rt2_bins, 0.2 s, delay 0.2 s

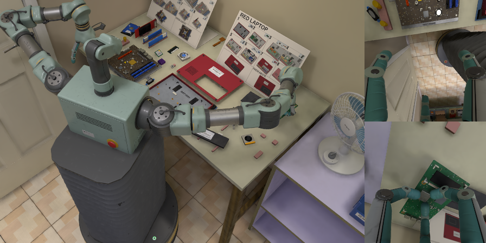R 497 -590 858, 7 -4 -100, 43 90 -1, 22, tips 0 -19 133, 17 9 132, -17 9 133. L 348 314 990, 0 0 -100, 0 -100 0, 142, tips 0 82 147, 71 -41 147, -71 -41 147. Base. Camera -662 -587 2136, 57 24 -79, 40 -91 1

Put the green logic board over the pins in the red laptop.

0 128 128 129 128 128 128 241 128 129 127 126 127 126 130 127 126 128 128 128 128 128 128 0 128 128 128 128 128 128 128 128 128 128 128 128
